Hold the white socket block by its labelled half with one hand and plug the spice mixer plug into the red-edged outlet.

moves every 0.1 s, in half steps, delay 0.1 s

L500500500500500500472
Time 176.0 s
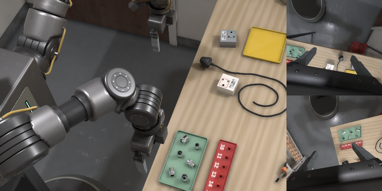C555 R483757384500600500535500594110e425677349 L491780500500600500535500594110e441689531

L516508495499500497500
L541520488496502491500
L572538478494504485500
L599550470493506480500
L615558465490506476500
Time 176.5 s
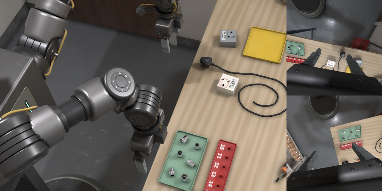C555 R483757384500600500535500594110e425677350 L503787497508600496537500593082e449693530

L619560462488506475500
L618562464488506475500
L615562465489506474500
L612566466489506474500
L608574466489506474500
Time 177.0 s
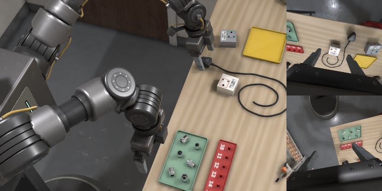C555 R483757384500600500535500594110e425677350 L532803488527595487542501591082e465705523

L587572470491506479500
L559560480493504483500
L532540488
L513522493
L503508495
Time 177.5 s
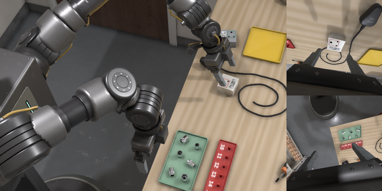C555 R483757384500600500535500594110e425677350 L546816483537591482545500589082e474716518

L501502498
L501500498498500499500
hold
hold
L506516497
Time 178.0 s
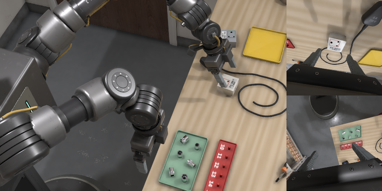C555 R483757384500600500535500594110e425677350 L546817483538591481545500589082e474716518

L512532495
L515546493
L518548492
L515546493
L513538493
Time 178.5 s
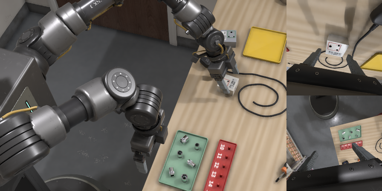C555 R483757384500600500535500594110e425677350 L550827481537591481545500589082e479723513

L510528494e519512474
L507516495501500498460e515496472
L504506497501500498460e508490481
L500500500500500500460
L499498502500500500460
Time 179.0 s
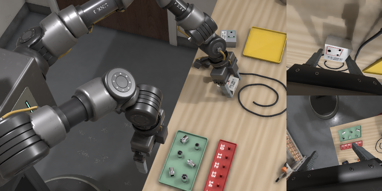C555 R483757384500600500535500594110e425677350 L552831481538591481545500589060e482724509

L499500502500500500460
L498500499500500500490
L498500499500500500490
L498500499500500500490
L500500500
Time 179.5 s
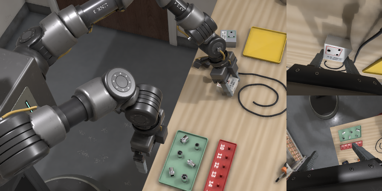C555 R483757384500600500535500594110e425677350 L552831481538591481545500589060e482724509

hold
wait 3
R499514513506510501472 L490490492500512500500
R502530529514522503500 L479482484500524500500
R505548544523534508500 L466480475500536500500
R507556554529542509500 L457486470500544500500
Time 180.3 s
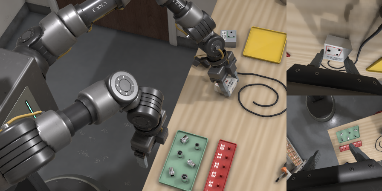C555 R483762389498600508547493588082e429682346 L548829478535591476557500582060e481721511

R509564559532546508500 L452492467500550500500
R509564562532548508500 L450496466499550502500
R508564564534548509500 L450496466499550502500
R509562562534546509500 L449498468500550500500
R510562560534546509500 L451498469500552500500
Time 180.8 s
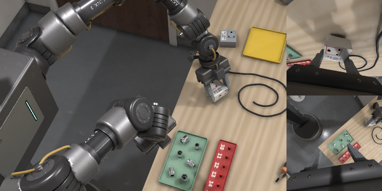C555 R486778405499593536579479558082e441702334 L536827470522591464586500551060e479718512

R512562561532548508500 L451498469500550500500
R512562561534548509500 L451498469500550500500
R512562561534548509500 L448500469500550500500
R513562560534548509500 L447500471499552502500
R514562562532548508500 L448500469499552502500
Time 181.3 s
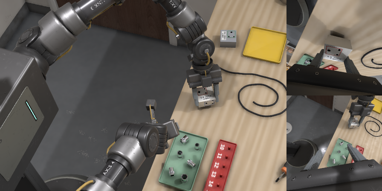C555 R489794420511580558596476514082e448727327 L523827462504591458600500509060e480715508

R516562559532548508500 L449500472502550501500
R516560559532548508500 L449500472502550501500e514480458
R517562557532548508500 L449500472500550500500e515488460
R519562556533548507500 L449502472500550500500e512500474
R521564557533548507500 L451508473500550500500e511506481
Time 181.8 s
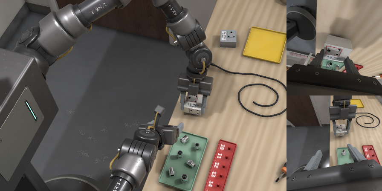C555 R493809434532564569594487469082e449753329 L511828455486591460594500466060e484712500

R524564556532546508500 L452512476500548500500e512510477
R521552546526538507500 L465514481500536500500e512510479
R517538532519528503500 L477512488500522500500e508512489
R511520517509516500500 L489508494
R507510513 L496502498500502500518
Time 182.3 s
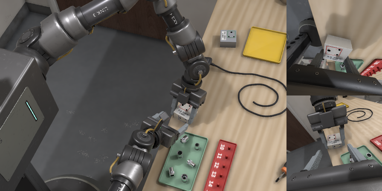C555 R498821444549553569582500442082e445773336 L503831451476591465581500442060e486715496

hold
hold
L500500500
L502496501
R500500500 L505476507
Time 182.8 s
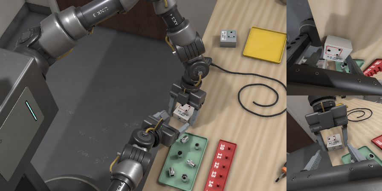C555 R499821445549553569581500442082e445773337 L503831451476591466581500442078e486715496

L512452520502498501500
L524432543504488502500
L534426567510476503487
L542438589516462504500
L548456604519454506500
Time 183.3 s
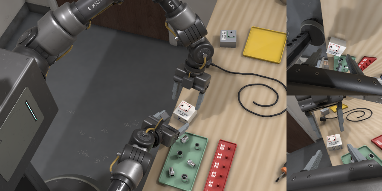C555 R499821445549553569581500442082e445773337 L510816464479592468589504455069e479705503

L550472612521448507500
L551480615523444508500
L549484614523444508500
L548486615523444508500
L547492617524446506500
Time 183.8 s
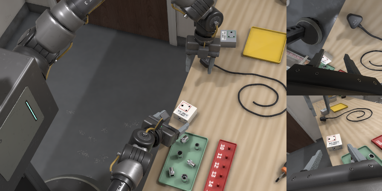C555 R499821445549553569581500442082e445773337 L522811492486596477599515502065e475705510

L546500612522452505500
L538512589516466504500
L526522560508482502500
L511522529
L502514508
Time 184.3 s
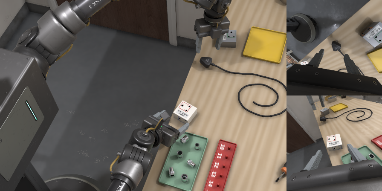C555 R499822445549553569581500442082e445773337 L530813512488598484594516528065e478712510

hold
hold
hold
hold
R508510511 L499516497500498500500
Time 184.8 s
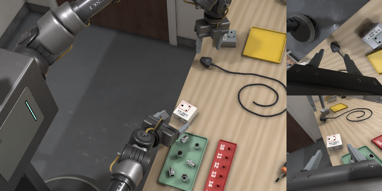C555 R499821445549553569581500442082e445773337 L530814511488598484595516528065e479712510

R514518521 L497532494
R520526529500502500500 L497544494
R522528530 L497546494500498500500
R520528529500502500500 L497544494
R516524525 L494538494
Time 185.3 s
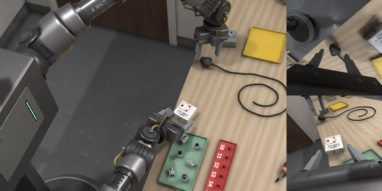C555 R503828452550553568581500441082e444776347 L529824510488598484594516530065e480719510

R512516516 L496526495
R509508509501500498460 L497516496500500500460
R504504505500500500460 L499508497500500500460
R501502503500500500460 L501502498500500500460
R498498499500500500460 L500498500501500498460
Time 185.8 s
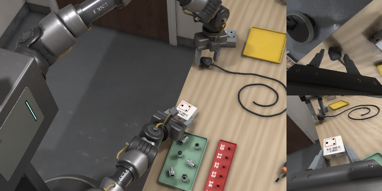C555 R506830454550553568581500441060e443777352 L529828509488598484594516530047e481721510

R498498499500500500490 L500498500501500498460
R498498499500500500490 L498498499500500500490
R500500500500500500490 L498498499500500500490
L498500499500500500490
hold
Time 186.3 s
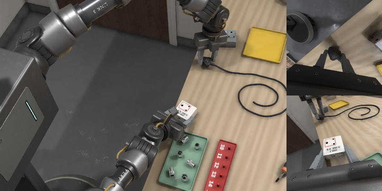C555 R506830454550553568581500441059e443777352 L529828509489598484594516530042e481721510

hold
L500498500
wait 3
L497472496
L495444488500502500500
L484424462497506496500
L472424435495508493500
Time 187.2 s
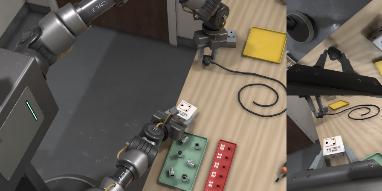C555 R506830454550553568581500441059e443777352 L528821508489598484594515529042e478714511

L460444407494510490500e463434514
R498498499 L454470393492514489500e469450510
L450490384491516488500e478466506
L451496382492516486500
L451500382492514486500
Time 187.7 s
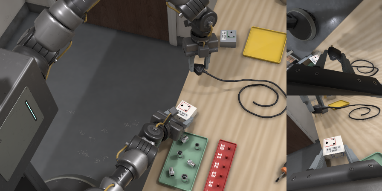C555 R505830454550553568581500441059e443777352 L518812483497598479598507518042e471702513

L452500385491512488500
L457504404493508492500
L467506427496506495500
L482510458
L493512485
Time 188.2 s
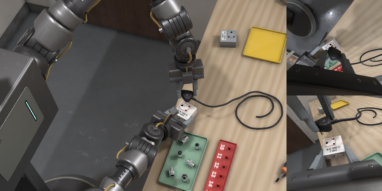C555 R505830454550553568581500441059e443777352 L508813460503597475600500510042e474701509

L498510499
L499508502
L500504500
hold
hold
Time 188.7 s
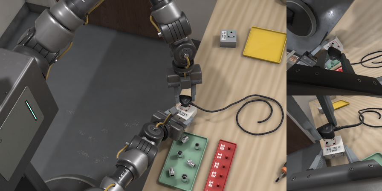C555 R505830454550553568581500441059e443777352 L507815459502597474600500510042e474702509

hold
L500500500
L500504500
L500508500501500498500
L501508498503500499500
L501508498503500499500
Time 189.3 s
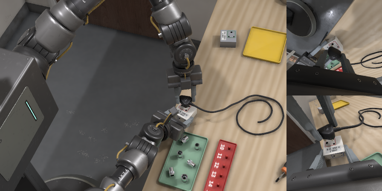C555 R505830454550553568581500441059e443777352 L508816459503597475600500510042e475703508

L500508500
L498510499
L500510500
L500510500
L500510500
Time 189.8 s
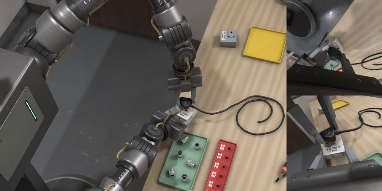C555 R505830454550553568581500441059e443777352 L508819459503597476600500510042e477705507

L500510500
hold
hold
hold
L500508500
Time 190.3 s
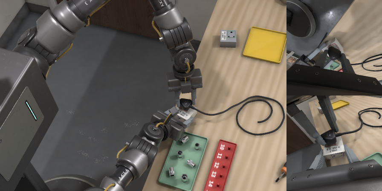C555 R505830454550553568581500441059e443777352 L508820459503597476599500510042e477705507

L500514500
L500520500
L500522500
L500526500
L500528500
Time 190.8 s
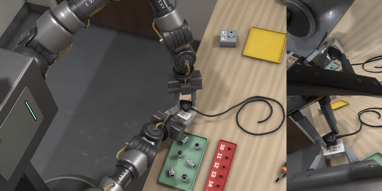C555 R505830454550553568580500441059e443777352 L508823459503597475599500510042e478707507

hold
L500518500
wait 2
L500508500
R500498500500500500521 L500500500
L500498500
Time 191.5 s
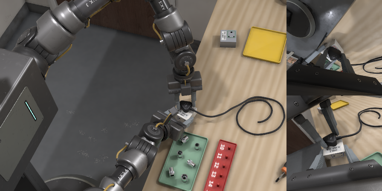C555 R505830454550553568580500440059e443777352 L508824459503597475599500510042e478708507

hold
hold
hold
hold
R497498496
R486484481
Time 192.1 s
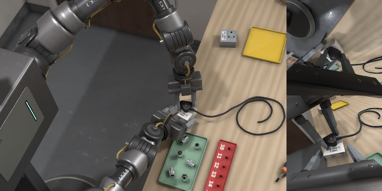C555 R506830454550553568580500440080e443777352 L508824459503597476600500510042e478708506

R475466463 L500498500
R463438448 L505494503500492500500
R458412443 L512490507500480500500
R459394446 L523490512500466500500
R464390453500498500500 L531492519500458500500
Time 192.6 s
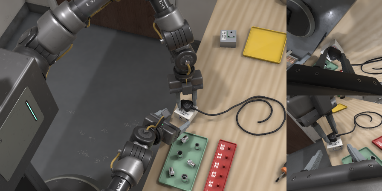C555 R498816443551553568580500440080e446769334 L509823460505597476598500519042e478708508

R473410467 L533496523500454500500
R483434477 L535496524501452498500
R491466491 L531498522501454498500
R497486496 L534498521500452500500
L533500523500452500500
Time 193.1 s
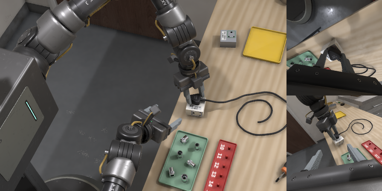C555 R493799437550553568581500441080e447760327 L518822465514597480583499556042e477709510

L533498523500452500500
L533498523501454498500
R498500499 L532498520500454500500
L533498523500452500500
L530498524500452500500
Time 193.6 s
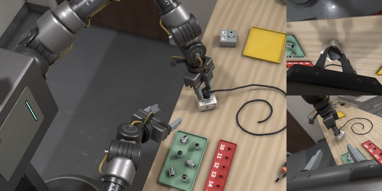C555 R493799437550553568581500441080e447760327 L526822471520597487553500585042e478711509

L532498524501452498500
L531500522501452498500
L530500524501452498500
L530500524500454500500
L530500524500454500500
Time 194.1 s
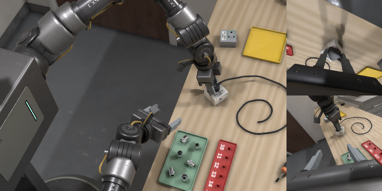C555 R493799437550553568581500441080e447760327 L534822477524597497514499599042e480713507

L530500524500452500500
L530502524501452498500
L528504520501456498500
L521506516501466498500
L513506509500480500500
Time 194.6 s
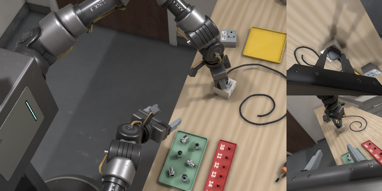C555 R493799437550553568581500441080e447760327 L542823483523597507474499597042e484716502

L504504505500492500500
hold
hold
hold
hold
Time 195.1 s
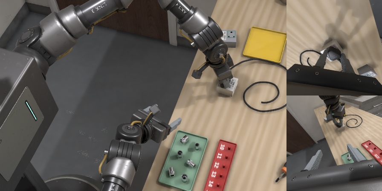C555 R493799437550553568581500441080e447760327 L543824484523597508469500595042e484717502

L500500500500500500510
L500500500500500500505
hold
hold
hold
hold
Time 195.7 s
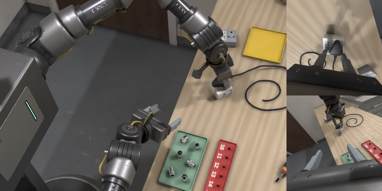C555 R493799437550553568581500441080e447760327 L543824484523597508469500595047e484717502

L498500499500500500505
hold
hold
hold
L500498500500500500509
hold
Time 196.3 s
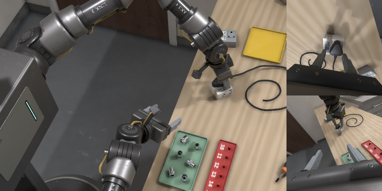C555 R493799437550553568581500441080e447760327 L543824484523597508469500595059e484717502

hold
hold
L498486499
L493462496
L489430496
L484402496e470434509
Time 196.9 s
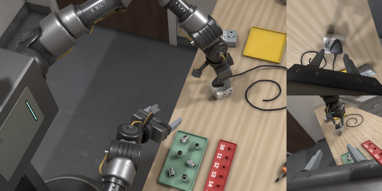C555 R493799437550553568581500441080e447760327 L542819483523597508469500595061e482712503

L483386493e466430509
L484380491e464442517
L487396495e468456517
L490420497e476468510
L494452499e488484505
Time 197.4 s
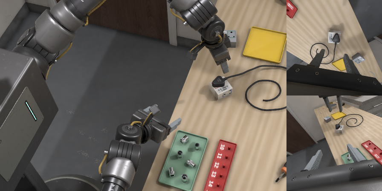C555 R493799437550553568581500441080e447760327 L538792482523597508469500595061e474699507

L498478499
hold
L500500500
hold
L498502499500502500521
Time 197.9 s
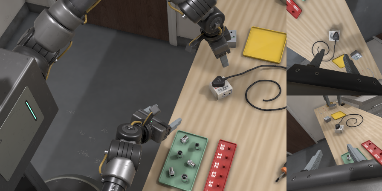C555 R493799437550553568581500441080e447760327 L538788482523597508469500595061e473698507

L501512498500518500500
L504524497499536497500
L506540497497560496500
L507550495497576494500
L506556497497584494500
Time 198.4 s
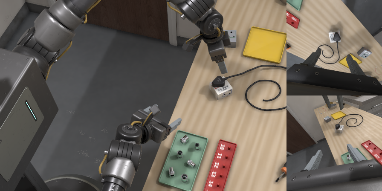C555 R493799437550553568581500441080e447760327 L539795481526597498506501600082e472703512

L506556494497584494500
L507558492497584494500
L505560491497586494500
L505566491497586494500
L507574488497580494500
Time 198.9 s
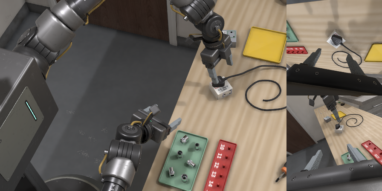C555 R493799437550553568581500441080e447760327 L541811479521595477572501570082e474712516

L508582481497562494500
L509582475497542496500
L508572477499522497500
L507552483e525524466
L504532489e519502465
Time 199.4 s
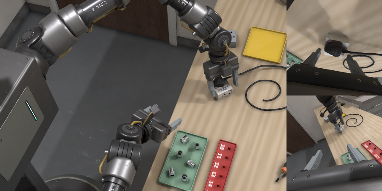C555 R493799437550553568581500441080e447760327 L543829475514594469591500542082e483723508

L501516494500500500460e514494471
L499506497500500500460e507494483
L500502500500500500460e500496496
L500500500500500500460
L500500500500500500460
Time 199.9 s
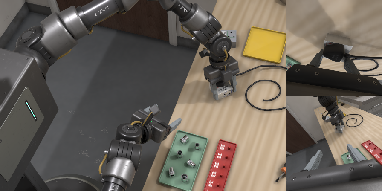C555 R493799437550553568581500441080e447760327 L543831474514594469591500542060e485722504

L500500500500500500490
L500500500500500500490
L500500500500500500490
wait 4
L504496502500488500500
L511494504500476500500
L518492505498464499500
L521494507500456500500
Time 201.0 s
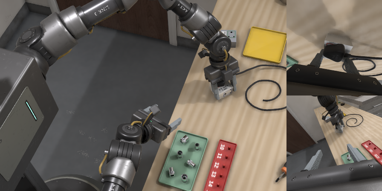C555 R493799437550553568581500441080e447760327 L544831475517594471586500551059e484722505

L522496510500450500500
L522498510500450500500
L521498512501450498500e504494489
L522498510501450498500e509488475
L522496510500450500500e511490472
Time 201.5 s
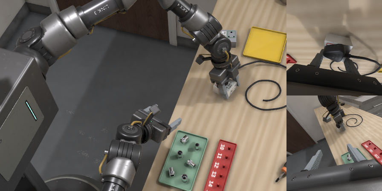C555 R493799437550553568581500441080e447760327 L550831477528594480557500582059e485722503

L519498511500448500500e514492467
L518498512502450501500e514486458
L518498512502452501500e515482447
L516498509500460500500e514486449
L511498506501472498500e511490458
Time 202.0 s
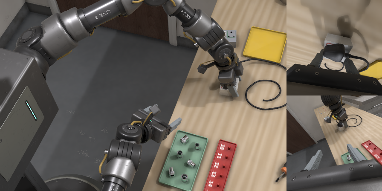C555 R493799437550553568581500441080e447761327 L555830480533594494518500598059e488719493

L502498501500492500500e506498485
L496498495500512500500e497500510
L492500493500526500500e494508528
L490498490500536500500e494508528
L488498489500540500500e494502519
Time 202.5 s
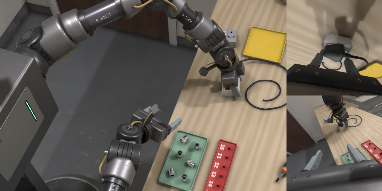C555 R493799437550553568581500441080e447760327 L555830480534594493521500598059e488719495

L488498489500540500500
L488500489500540500500
L488502489500540500500
L490504492500530500500
L496506495500518500510
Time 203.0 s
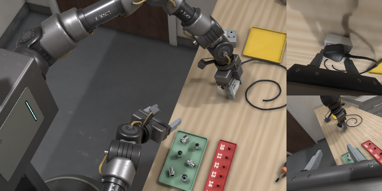C555 R493799437550553568581500441080e447760327 L552831477529594482554500584059e487720496

L496504498500508500504
hold
hold
L500500500500500500505
hold
